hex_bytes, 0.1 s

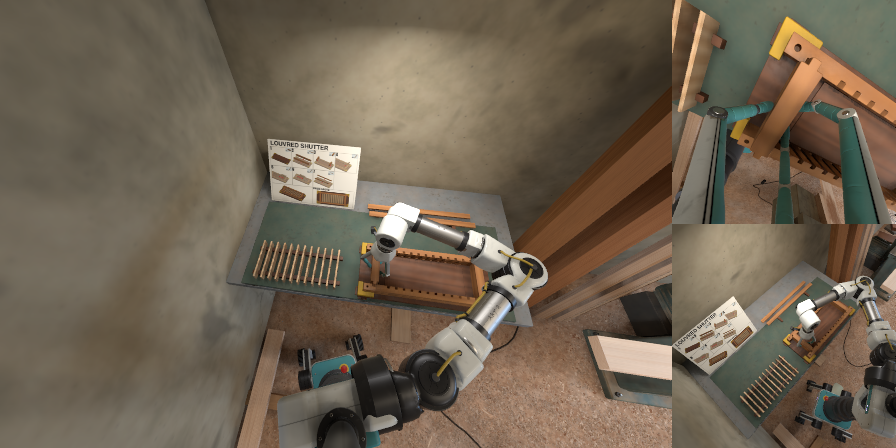R 159 916 339, 0 100 1, 99 1 -14, 35, tips 0 -24 201, 19 13 200, -19 13 200. Base. Camera 997, 0 86 51, 100 0 0

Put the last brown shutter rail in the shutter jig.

800800809800800800E32800800800800800800800800800800800800
